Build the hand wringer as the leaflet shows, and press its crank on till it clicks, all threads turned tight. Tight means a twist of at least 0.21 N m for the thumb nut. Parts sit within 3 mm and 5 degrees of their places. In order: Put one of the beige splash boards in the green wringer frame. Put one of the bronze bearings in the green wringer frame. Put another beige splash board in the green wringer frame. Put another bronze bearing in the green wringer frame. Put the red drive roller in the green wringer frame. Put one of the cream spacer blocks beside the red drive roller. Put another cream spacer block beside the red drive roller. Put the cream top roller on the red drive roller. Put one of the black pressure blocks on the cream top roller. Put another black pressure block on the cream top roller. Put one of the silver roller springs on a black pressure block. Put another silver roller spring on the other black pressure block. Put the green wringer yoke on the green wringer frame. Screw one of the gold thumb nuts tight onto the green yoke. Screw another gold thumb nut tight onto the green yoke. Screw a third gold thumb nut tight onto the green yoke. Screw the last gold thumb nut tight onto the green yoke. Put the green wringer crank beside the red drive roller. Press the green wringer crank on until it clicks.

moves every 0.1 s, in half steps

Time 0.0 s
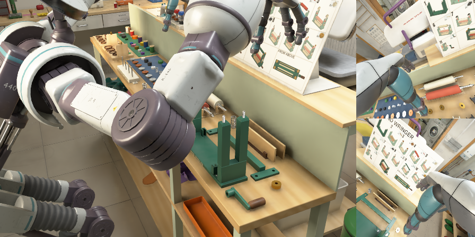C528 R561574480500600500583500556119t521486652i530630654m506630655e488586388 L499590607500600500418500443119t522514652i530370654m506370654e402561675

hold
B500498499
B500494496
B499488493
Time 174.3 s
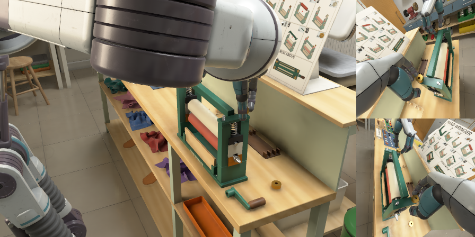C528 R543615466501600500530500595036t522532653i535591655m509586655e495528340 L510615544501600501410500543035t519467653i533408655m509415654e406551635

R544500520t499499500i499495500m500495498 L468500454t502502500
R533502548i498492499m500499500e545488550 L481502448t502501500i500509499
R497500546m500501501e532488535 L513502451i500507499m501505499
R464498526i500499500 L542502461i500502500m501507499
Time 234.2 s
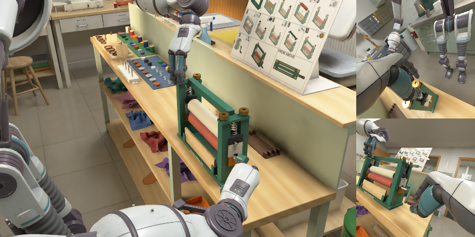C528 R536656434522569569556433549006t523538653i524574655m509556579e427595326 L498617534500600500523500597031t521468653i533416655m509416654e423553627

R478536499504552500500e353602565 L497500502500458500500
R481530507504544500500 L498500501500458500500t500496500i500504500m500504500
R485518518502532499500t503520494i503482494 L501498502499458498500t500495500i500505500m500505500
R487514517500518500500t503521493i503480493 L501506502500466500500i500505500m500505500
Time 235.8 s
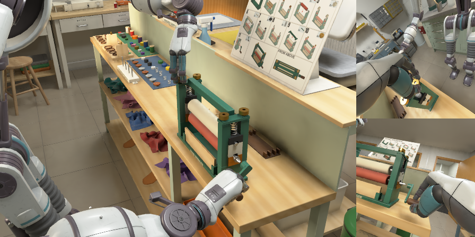C528 R533662436541567562567432529006t523538653i524574655m509556578e400614340 L498617534500600500514500599013t525459652i535425654m507425653e419552629

Rt502515496 L501500497500540500500
Rt502516495 L499500498500540500500
L499500498500542500500t499464484m501514493e541496478
L499500498503542501500
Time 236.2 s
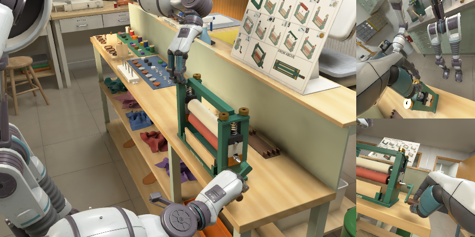C528 R533662436541567562567432529006t523538653i524574655m509556578e400614340 L498617534500600499541501591012t530458652i535423654m508428653e426553625

Rt502515496i502486495 L497500499503542501500t495465484i495520493
L496500500501532502500
Rt502516495i502484494 L496500500500518500500t491465484i496522492m500511494
hold
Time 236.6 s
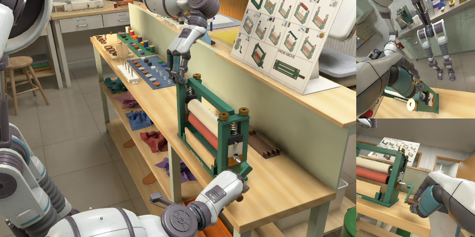C528 R533662436541567562567432529006t523538653i524574655m509556578e400614340 L499617533500600500556500583012t532458652i534422655m508429653e432553622

Rt503519495i503483494 Lt489465484m500510495
Rt503521494i503480493 Lt492467485i496521492
R498500501501498497500t503523493i504479492 Lt494484495i498510497m500505498
R495500503501496495500t503522493e490516518 L498500501500500500500t500501500i500500501m501500500
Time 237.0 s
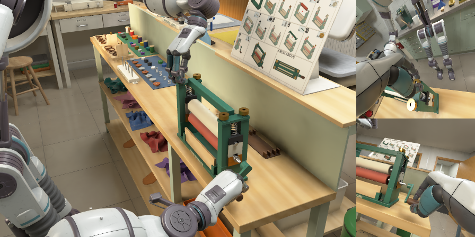C528 R533662436541566562566431529006t523539653i524574655m509556578e400614340 L499617533500600500556500583012t532458652i534422655m508429653e432553622

R493500509501496495500t502520494i503481493 L500500500i500499500m500499500
R492500514t502518495i502482494e487518521
R493500516501498497500t502517495i502483494 Lt499500500i500500499m500499500
R493500516t503517495i503484494 Lt499501500i500499500m500498500
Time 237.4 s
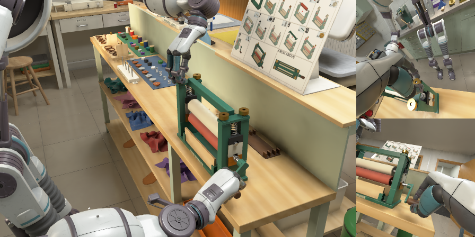C528 R532662439542565564564429530006t523538653i524574655m509556578e397618345 L499617533500600500555500583016t533460652i535419655m508428653e432553622

R492502514t503516496i503485495 L497486499t497505500i500496500m500493500
R493500516t502515496i502486495e494508510 L497466499t492509500i499494499m501488500
R495498512i502485495e492508510 L498446501t490508501i499496500m502487501
R497498506e496504505 L498438501t493504501i499499500m501494501
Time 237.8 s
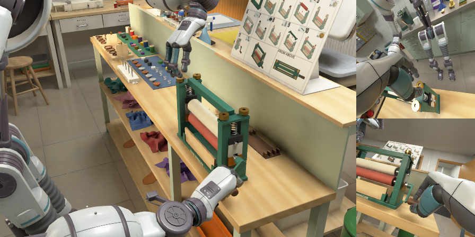C528 R531662441542565564564429530006t523538653i524574655m509556578e396620347 L499609533500600500556500583033t524468653i534414655m509415653e432551622

L500444500t496501500i500501500
L500456500t498499500i500502500m500502501
L501476502i500501500
L501490502
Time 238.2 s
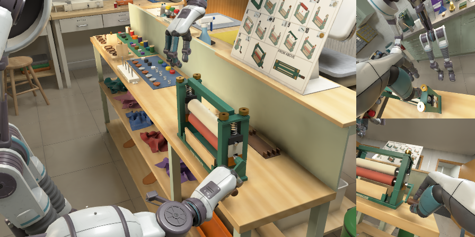C528 R531662441542565564564429530006t523538653i524574655m509556578e396620347 L499602533500600500556500583032t522468653i534416655m509416655e433547623

hold
hold
R503502501t502514496i502487496
R514516508t501507498i501494498e507518519
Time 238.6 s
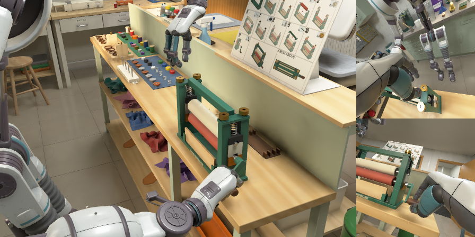C528 R531662441542565564564429530007t523538653i524574655m509556578e396620347 L499601533500600500556500583032t522468653i534416655m509416655e433547623

R526528513t500499500i500499500e514532536 Le501492502
R530526512i500501500
R529514511
R527504507t499498500i499505500m500500502
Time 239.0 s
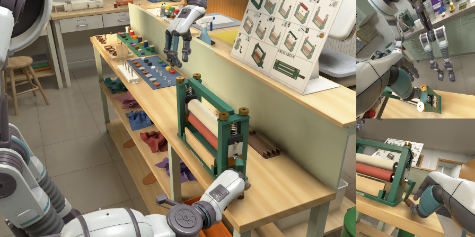C528 R537666444542564564564429530008t523537653i524575655m509556579e400625352 L499602534500600500556500583032t522468653i534416655m509416655e433546623

R525500506t499495500i499508500m500496505
R525500506t499493500i499508500m500500507
R524500509m500500505
R516500507t499498500m500503506
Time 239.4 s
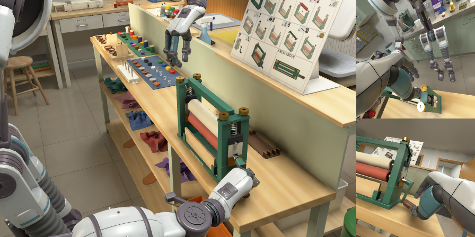C528 R542666446542565564564429530018t522531653i523583655m509555585e405626353 L499602533500600500556500583032t522468653i534416655m509416655e433546623

R505500501i500501500m500500507
R493496495
R487490489t500499500i500501500m500499504
R496478481500498504500t499500500
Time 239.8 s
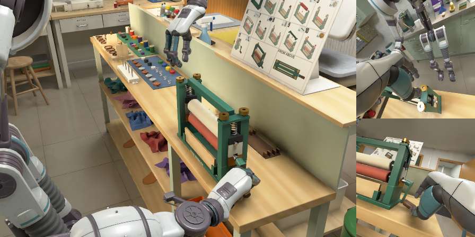C528 R540665444542565564564429530018t522530653i523584655m509554592e404625352 L499602533500600500556500583032t522468653i534416655m509416655e433546623

R511468480503492512500t500501500
R519474493506484529500t500501500e593422413
R516488511509478543500e622410415
R516482511509476551500e634398424
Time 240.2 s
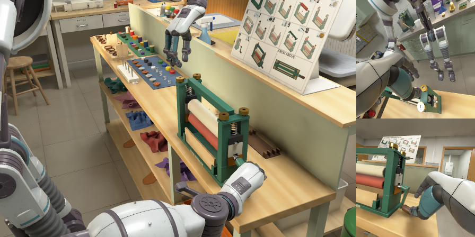C528 R542661444519569570575444535018t521531653i523585655m509554593e420612338 L499602533500600500556500583032t522468653i534416655m509416655e433546623

R515468498508478553500e625394436
R516456488508482558500e615390447 L498498501
R512464486509486562500
R516472491509494559500
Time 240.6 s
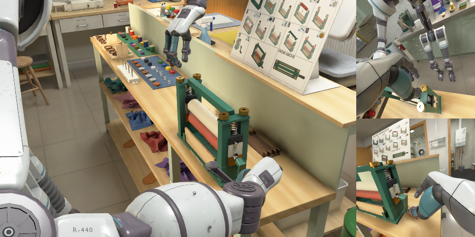C528 R544653443483564574587475542018t521531653i523585655m509554593e444591327 L498602533500600500556500583032t522468653i534416655m509416655e433546623

R515486494509500555500
R506498503507502544500
R501500513506504529500
R496498516502502515500
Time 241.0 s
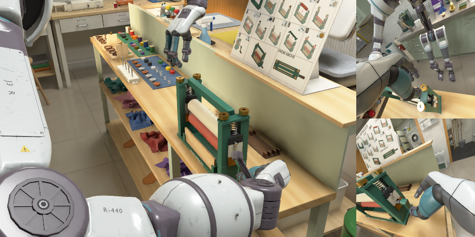C528 R544652444468554578592498540018t521531653i523585655m509554593e455583327 L499602533500600500556500583032t522468653i534416655m509416655e433546623

hold
hold
hold
R498500501507504500500
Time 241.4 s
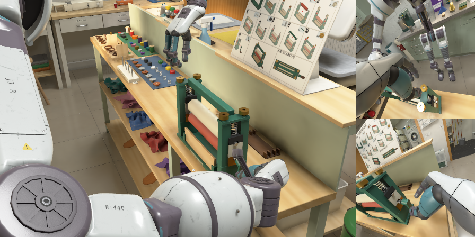C528 R544652445467554578592499540018t521531653i523585655m509554593e456582327 L499602533500600500556500583032t522468653i534416655m509416655e433546623

R495500503514508501500
R492502502520510502500e446566515
R492500502520510502500e440572521
R492502502520508502500e440574528
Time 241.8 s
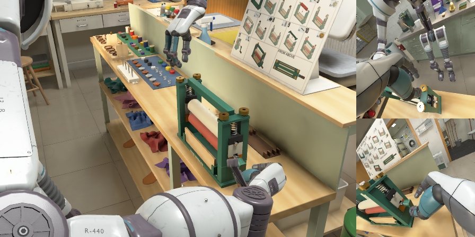C528 R543651445472543586594496533018t521531653i523585655m509554593e447593329 L498602533500600500556500583032t522468653i534416655m509416655e433546623

R494500501522508501500e440572533
R494504501520508502500
R493504504517508502500
R496502514510506501500
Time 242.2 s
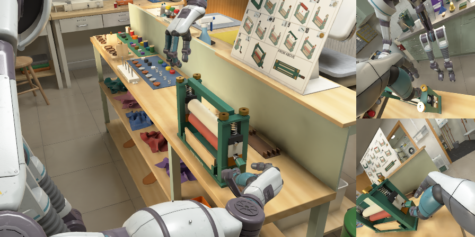C528 R542651446476531592596493527018t521531653i523585655m509554593e437605335 L499602533500600500556500583032t522468653i534416655m509416655e433546623

R493508523t500501500i500499500
R494508525t500504499i500497499
R495508524t501511498i501490498m500500497
R497506518t500503500i500498500m500501500
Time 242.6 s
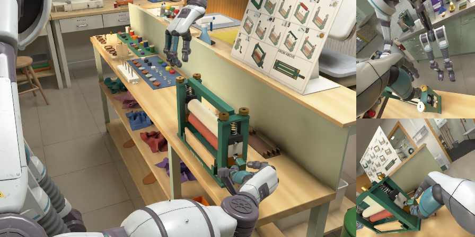C528 R541653451476530592596493527009t522538652i523579653m509554591e436608337 L499602533500600500556500583032t522468653i534416655m509416655e433546623

R496504514t500502501i500499501m500500501
R497502506t500499500
Rt501517495i502483495m500500498
Rt503533487i506468487m500499496
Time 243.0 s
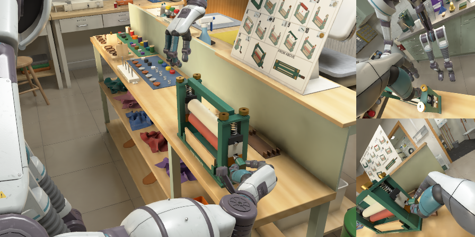C528 R540653452476530592596493527005t522540652i524577654m509554591e436608338 L499602533500600500556500583032t522468653i534416655m509416655e433546623

Rt500499500i500501500m500500501
Rt502512497i501486496m499500500
Rt505526490i500471488m500501497
Rt506537484i505463482m500500496
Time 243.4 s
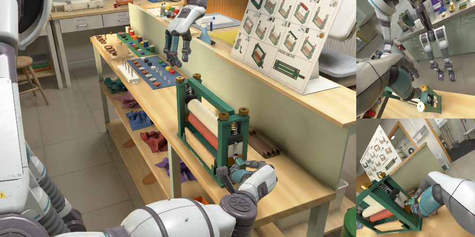C528 R540653452476530592596493527004t521541652i524576654m509554589e436608338 L499602533500600500556500583032t522468653i534416655m509416655e433546623

Ri507465483m500500496
Rt506538483i507464483m500500496
Rt507537483m500500496
Rm500500496
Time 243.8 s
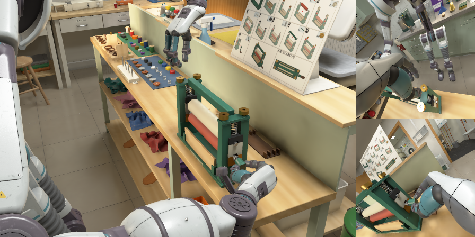C528 R540653452476530592596493527003t521542652i524576654m509554584e436608338 L499602533500600500556500583032t522468653i534416655m509416655e433546623

Rm500500496
R500498500497498499500
R502496499490496499500t507537484m500501497
R503494501483492498500
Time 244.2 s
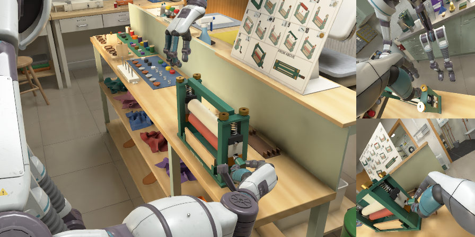C528 R540653452475534590596494529003t521542652i524576654m509555580e438606337 L499602533500600500556500583032t522468653i534416655m509416655e433546623

R504492502478490499500
R504492502478490499500
R503492501478490499500
R503492501480490498500
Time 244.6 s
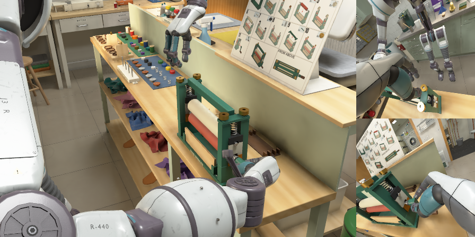C528 R541652452470546583594497535003t521542652i524576654m509555579e449594331 L499602533500600500556500583032t522468653i534416655m509416655e433546623

R503494501482492497500
R502494499487494498500
R502496499
hold
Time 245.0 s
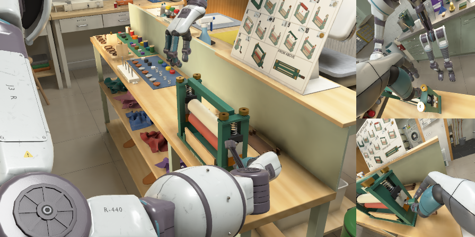C528 R541651452467554578592500539003t521542652i524576654m509555579e455586329 L499602533500600500556500583032t522468653i534416655m509416655e433546623

hold
hold
Rt508537483m500500499
hold
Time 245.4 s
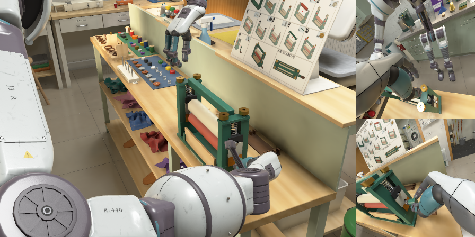C528 R541651452467554578592500539003t522542652i524576654m509555579e455586329 L499602533500600500556500583032t522468653i534416655m509416655e433546623

R500500500501500497500
R498498501501500495500
R496498505
R496498509
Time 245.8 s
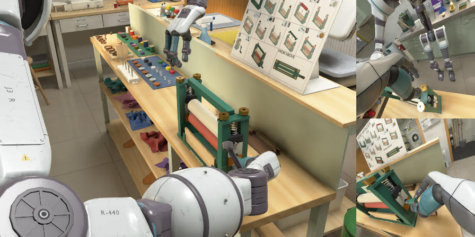C528 R541651452468554578592497539004t523542652i524576654m509555579e454587329 L499602533500600500556500583032t522468653i534416655m509416655e433546623

R495500512
R495500515
R493498516
R491498519e508498502
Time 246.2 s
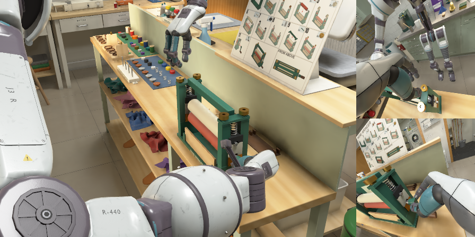C528 R540651454469554578592497539004t523542652i524576654m509555579e454587329 L499602533500600500556500583032t522468653i534416655m509416655e433546623

R490498522e508498502
R489500525e509502504
R488500523t504537483e505504504
Re505504504
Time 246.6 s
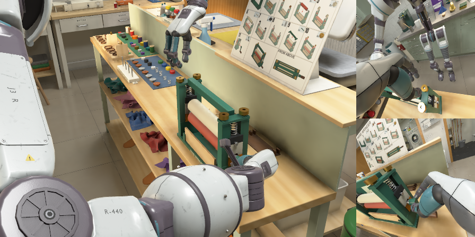C528 R540651455469554578592497539004t520542652i524576654m509555579e455587329 L499602533500600500556500583032t522468653i534416655m509416655e433546623

hold
hold
R497500506t507534485i507465484
R501500497500500500500t506528489i505471488
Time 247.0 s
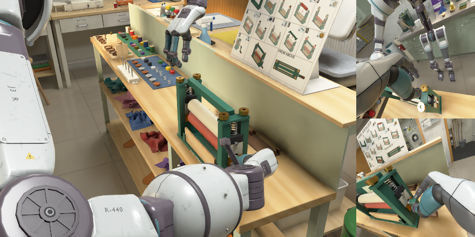C528 R540651455469554578592497539004t519542652i524576654m509555579e455586329 L499602533500600500556500583032t522468653i534416655m509416655e433546623

R503500494t505523492i504475491
R503498494t504520493i501479492
Rt505519494i496483493
Rt506516496i501486495
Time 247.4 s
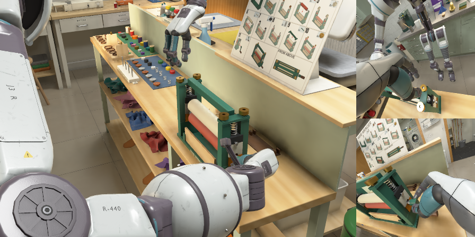C528 R540651454469554578592497539004t518541652i525576654m509555579e455586329 L498602534500600500555500583032t522468653i534416655m509416655e433546623

Ri501484495
Ri502485495
Rt504511497i501489497
R500500500t501504499i501496499
Rt499499500i500499500
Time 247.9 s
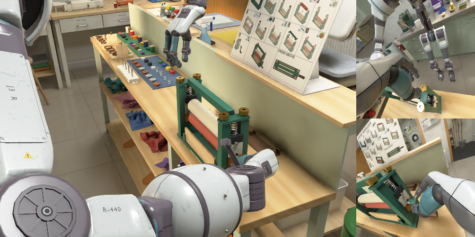C528 R540651454469554578592497539006t518541652i524577655m509555579e455587329 L498602533500600500556500583032t522468653i534416655m509416655e433546623

R501500502t500499500i500500499
Rt500499500
Rt500499500i500501500
R501500497t500497500i500503500
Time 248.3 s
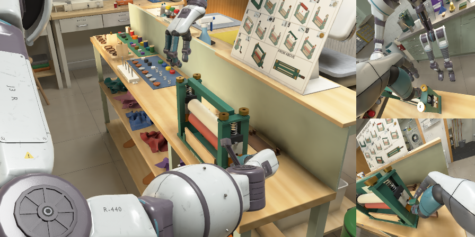C528 R540651454469554578592497539009t518538652i524579654m509555579e455586329 L499602533500600500556500583032t522468653i534416655m509416655e433546623

R506500483t501493500i499506500m500499504
R513498467t503493500m500498508
R519488454t503496500m500499510
R522476447501498502500t502499501m500500508e497472483
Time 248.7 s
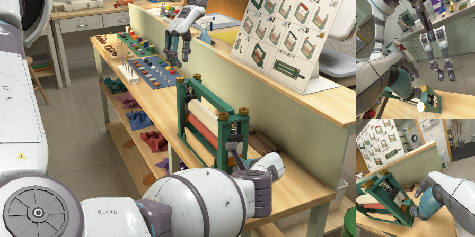C528 R543649447469554578592497539017t521532653i523584654m509554588e453586328 L499602533500600500556500583032t522468653i534416655m509416655e433546623

R524462442499498503500m500501506e502460480
R524456442499498503500i499500501m500500503e501456478
R520462451499500503500m500500502
R514476464499500503500
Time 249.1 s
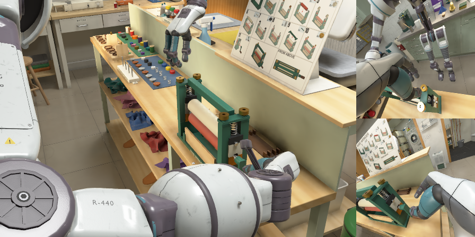C528 R547642437467554578592499539017t521532653i523585655m509554592e453578324 L499602533500600500556500583032t522468653i534416655m509416655e433546623

R509486481
Rm500501501
hold
hold
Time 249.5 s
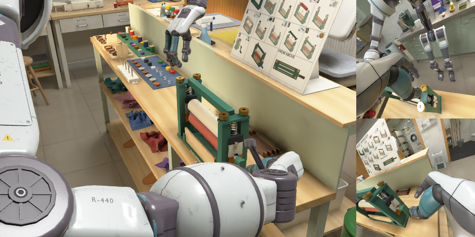C528 R548640435467554577592499540017t521532653i523585655m509555593e454576323 L499602533500600500556500583032t522468653i534416655m509416655e433546623

R497484488t501498500i500502500 L480482514t500504500i500497500m500496500
R495466475t501496500i500504500 L458466527i500496500
R492452467 L442452539
R489454469e483462480 L437452539
